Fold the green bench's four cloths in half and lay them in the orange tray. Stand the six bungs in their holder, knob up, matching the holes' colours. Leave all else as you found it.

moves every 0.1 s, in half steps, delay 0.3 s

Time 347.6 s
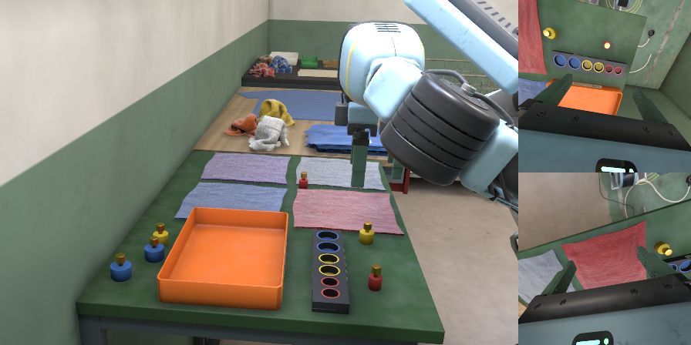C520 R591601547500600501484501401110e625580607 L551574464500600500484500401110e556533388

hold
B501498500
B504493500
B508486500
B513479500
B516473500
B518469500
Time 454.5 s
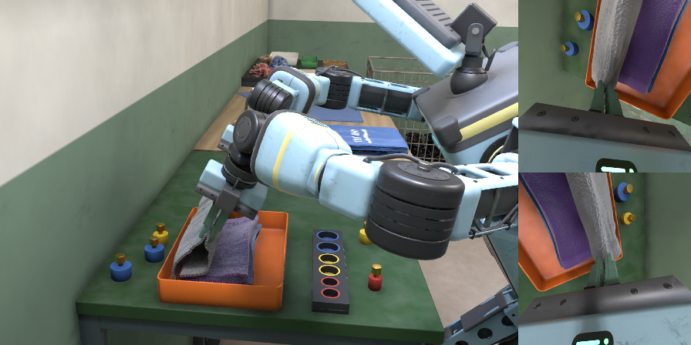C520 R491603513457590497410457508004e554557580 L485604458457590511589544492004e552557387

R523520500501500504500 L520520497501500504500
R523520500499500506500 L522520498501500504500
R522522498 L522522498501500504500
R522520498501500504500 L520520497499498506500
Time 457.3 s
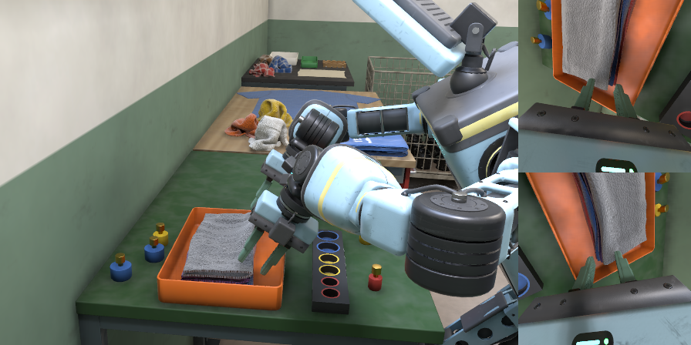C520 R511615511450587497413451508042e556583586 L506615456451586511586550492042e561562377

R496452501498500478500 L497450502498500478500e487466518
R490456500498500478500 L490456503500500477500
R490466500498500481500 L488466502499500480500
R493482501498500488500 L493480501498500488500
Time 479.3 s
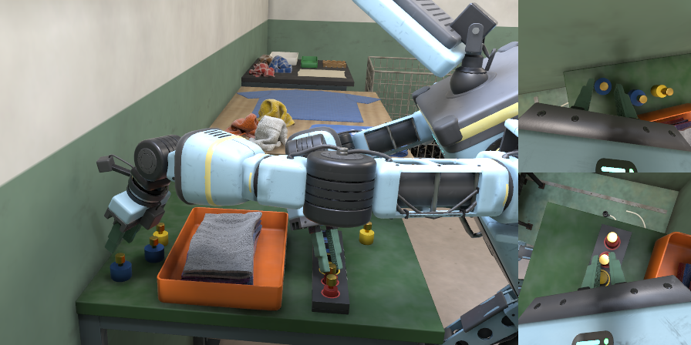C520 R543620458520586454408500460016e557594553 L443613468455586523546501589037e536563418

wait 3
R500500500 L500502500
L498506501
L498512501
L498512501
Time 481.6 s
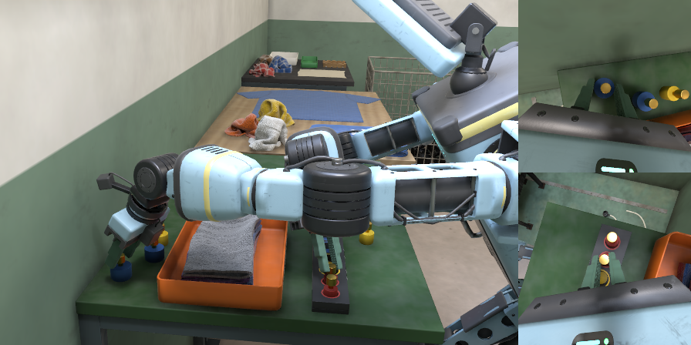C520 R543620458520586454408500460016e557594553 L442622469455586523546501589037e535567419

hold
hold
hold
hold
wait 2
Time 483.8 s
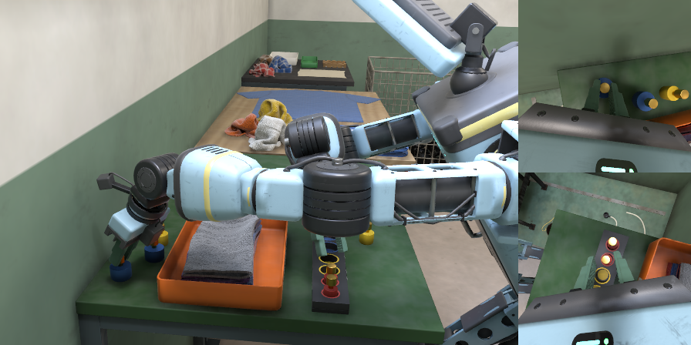C520 R542611458520586454409500459034e556589552 L442621469455586523546501589017e535567419

R516492536
R525492557500500500503
R532492569
R537496575e503516574
R540500576
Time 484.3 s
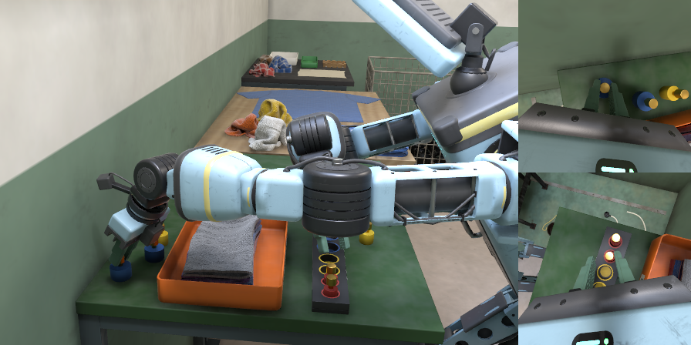C520 R544611462520586454409500459034e556590555 L442621469455586523546500589017e535567419

R540500576
R540500576
R540500576
R540502576
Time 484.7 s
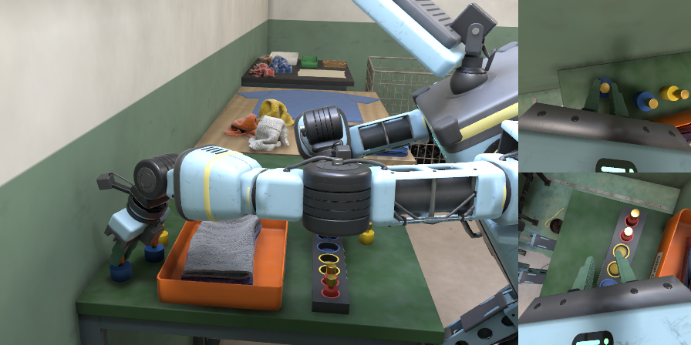C520 R552610477520586454409500460037e557594570 L442621469455586523546501589017e535567419

R539502574
R539502571
R534508562
R527516553
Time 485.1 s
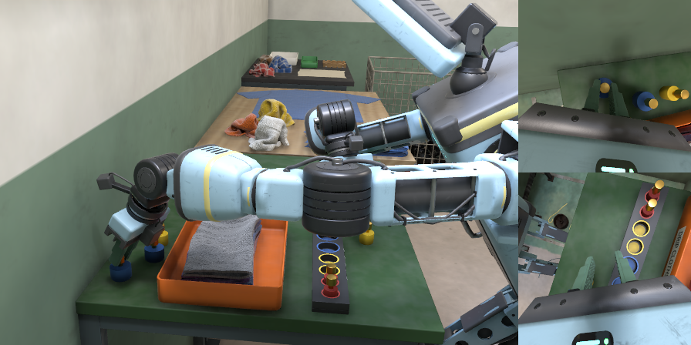C520 R561610494520586454408500460037e561598586 L442622469455586523546501589017e535567419

R519520536
R512518524
R506512511
hold
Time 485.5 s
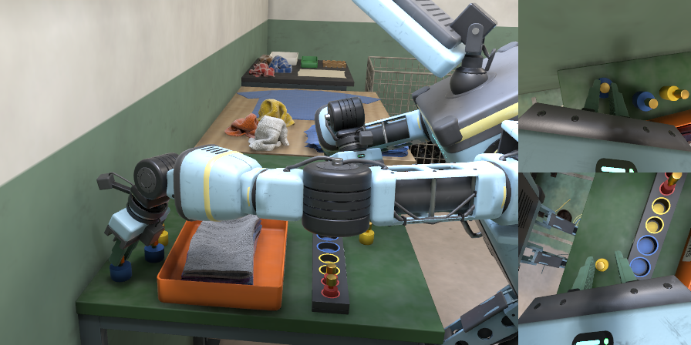C520 R568611507520586454409500460037e567601599 L442622469455586523546501589017e535567419

hold
hold
R500502500
R500506500
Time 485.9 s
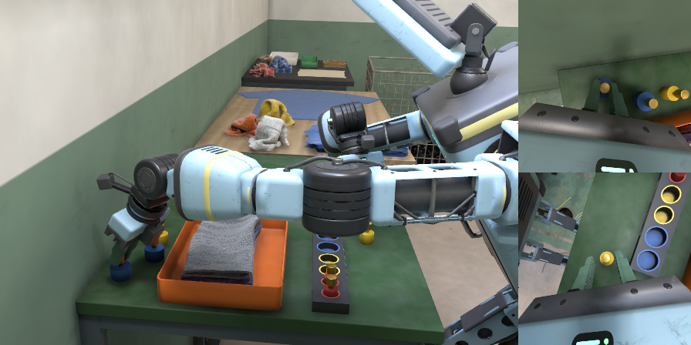C520 R570614510521586454409500459037e570603602 L442622469455586523546501589017e535567419

R500510500
R502512499
R502512499
R502512499
R502512499
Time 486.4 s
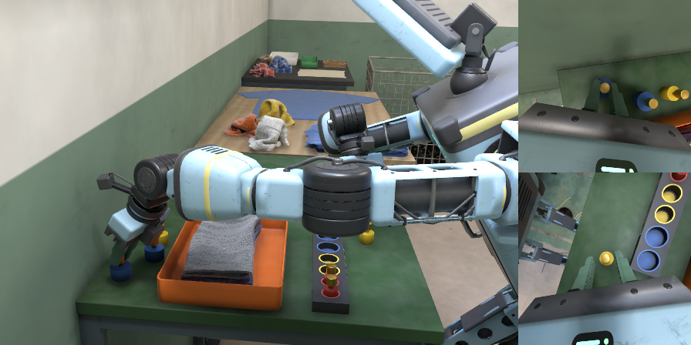C520 R570615510521586454409500459037e570604602 L442622469455586523546501589017e535567419

R500512500
R500512500
R500512500
R500512500
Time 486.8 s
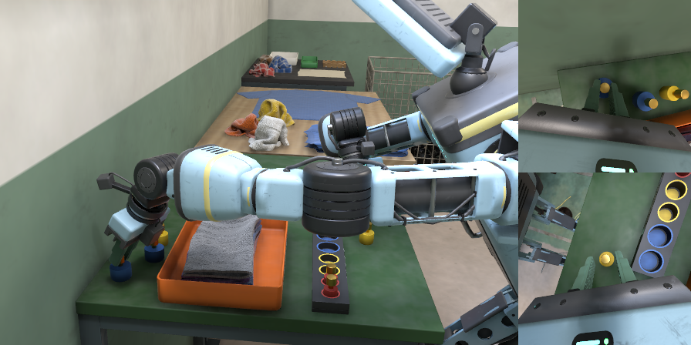C520 R570618510521586454409500459037e571605602 L442622469455586523546501589017e535567419

R500512500
R500510500
R500508500
R498506501
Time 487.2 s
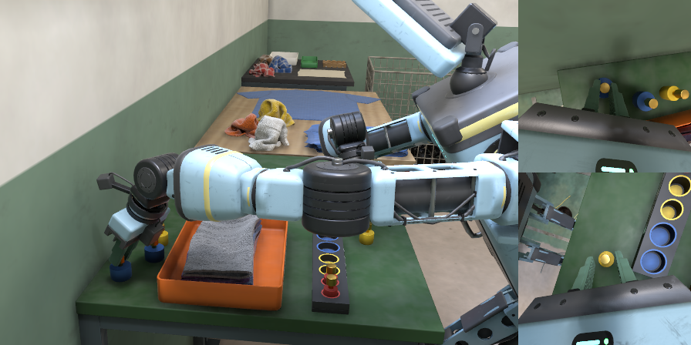C520 R570620510521586454409500459037e572607603 L442622469455586523546501589017e535567419

hold
R500500500
hold
R500500500500500500463
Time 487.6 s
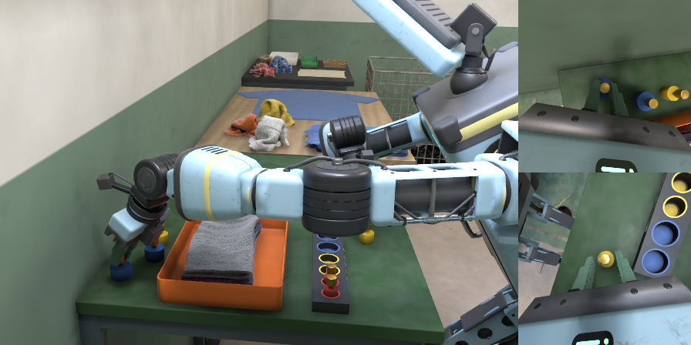C520 R570622510521586454409500459037e573607603 L442622469455586523546501589017e535567419

R500500500
hold
hold
hold
hold
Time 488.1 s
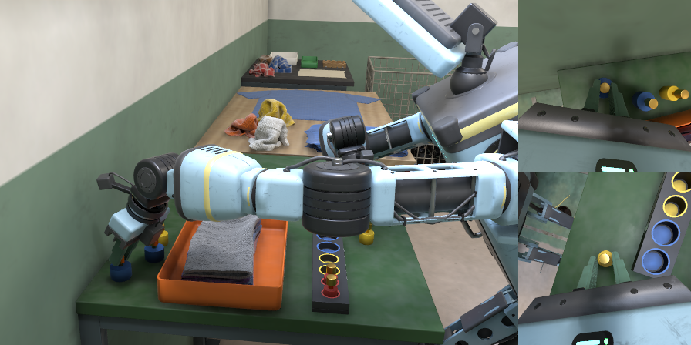C520 R570622510521586454409500459019e573607603 L442622469455586523546501589017e535567419

R500484500
R498468497
R493458488
R486460476
R476472460
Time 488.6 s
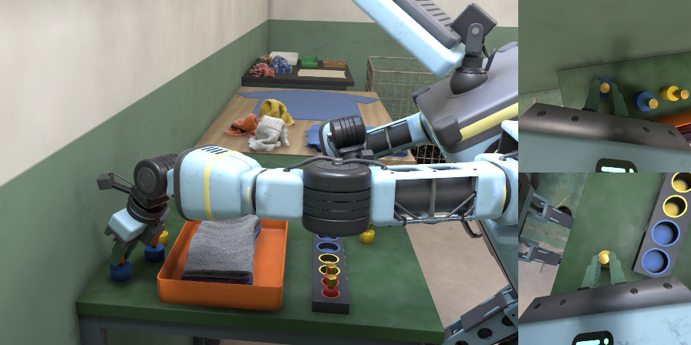C520 R570621510521586454409500459017e573607603 L442622469455586523546501589017e535567419

R469486448
R464494442
R463494440
R464496442
